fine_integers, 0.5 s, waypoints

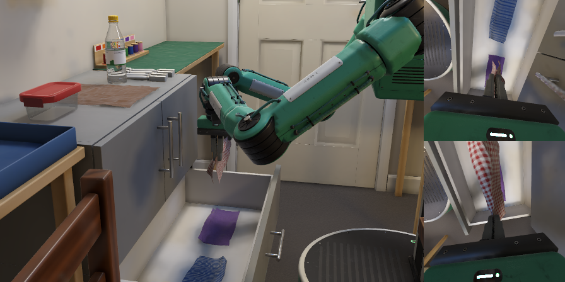R 555 -163 620, 0 0 -100, 100 0 0, 3. L 548 32 618, -1 0 -100, 100 1 -1, 4. Base. Camera 249 1363 1127, 22 -92 -32, -97 -23 0
55470,-16305,61968,22238,22145,11,269,54753,3196,61799,-22078,-22274,44,364,0,0,0

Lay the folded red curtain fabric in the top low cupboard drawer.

59996,-16384,44807,21322,21229,1785,400,59252,3206,44577,-22989,-23011,-2081,0,4,-9,0
